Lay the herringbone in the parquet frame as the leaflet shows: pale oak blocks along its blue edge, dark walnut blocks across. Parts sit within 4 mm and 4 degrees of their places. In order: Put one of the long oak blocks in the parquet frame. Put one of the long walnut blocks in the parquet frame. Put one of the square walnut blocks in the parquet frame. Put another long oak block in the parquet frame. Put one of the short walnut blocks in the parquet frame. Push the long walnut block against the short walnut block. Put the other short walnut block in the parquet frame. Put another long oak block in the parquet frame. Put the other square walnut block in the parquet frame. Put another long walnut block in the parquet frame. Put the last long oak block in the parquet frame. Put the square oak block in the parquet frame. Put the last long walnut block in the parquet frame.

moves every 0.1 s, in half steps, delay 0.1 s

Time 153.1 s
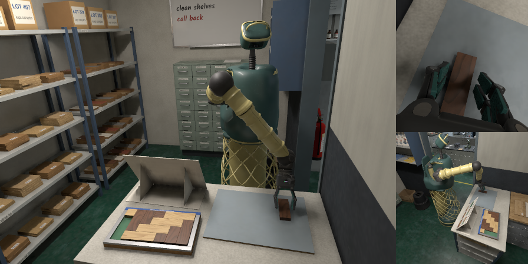C521 R597701518489590457403500524065e527558557

hold
hold
hold
hold
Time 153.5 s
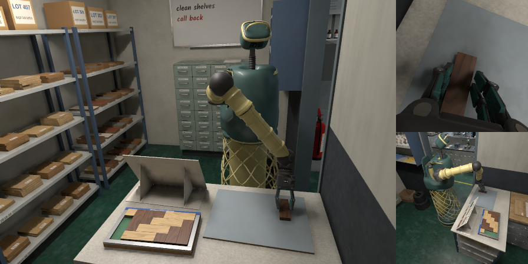C521 R597702518489590457403500524049e527558557

hold
R500484500
R500464500
R494438500
R482418497
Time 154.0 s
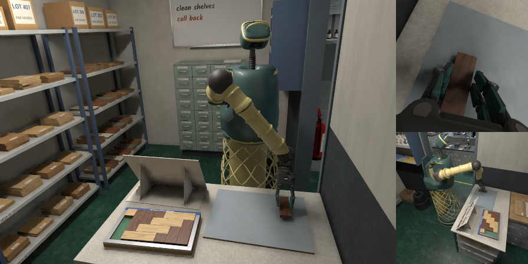C521 R597696518489590457403500524049e526555558

R455410488e447428538
R425418478e426432542
R400444472e411456537
R384472469e405474533
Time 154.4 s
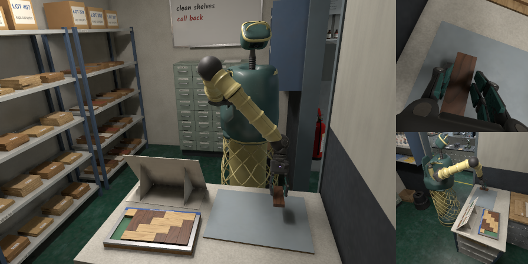C521 R585678515489590457403500524049e515541566

R378492466e407488531
R378496464500498500500e411494531
R378498466
R378500470
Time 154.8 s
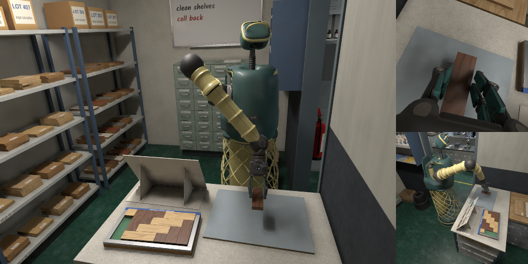C521 R558676507490590457403500523049e495537573

R378500472
R378498472
R378498474500498502500
R377500476
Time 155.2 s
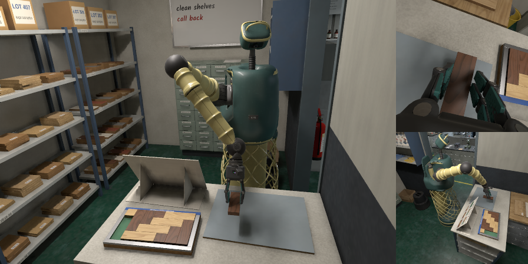C521 R531676501491590457403500523049e476538581

R377500478
R377500482500500500500
R375498482e443506542
R377498486e447508540
